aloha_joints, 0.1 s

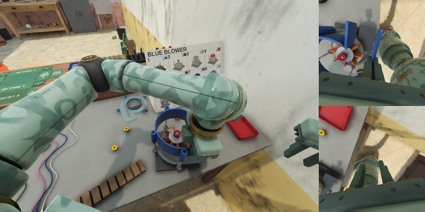R joints 99 73 -88 126 -125 113 33, 390 -321 175, 0 0 -100, -30 -95 0, 34. L joints 95 7 -85 112 128 -118 75, 338 -34 169, 0 0 -100, -94 -35 0, 3. Torso joints 309. Base. Head 15 46. Camera 155 21 525, 67 18 -72, 26 -97 0
[1.652, 0.121, -1.484, 1.962, 2.234, -2.053, 1.313, 0.03, 1.730, 1.270, -1.530, 2.190, -2.188, 1.974, 0.583, 0.31, 0.309, 0.000, 0.000, 0.000, 0.263, 0.801]

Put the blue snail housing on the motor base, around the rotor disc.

[1.643, 0.122, -1.491, 1.965, 2.220, -2.050, 1.313, 0.00, 1.730, 1.270, -1.530, 2.191, -2.188, 1.974, 0.584, 0.31, 0.309, 0.000, 0.000, 0.000, 0.262, 0.801]
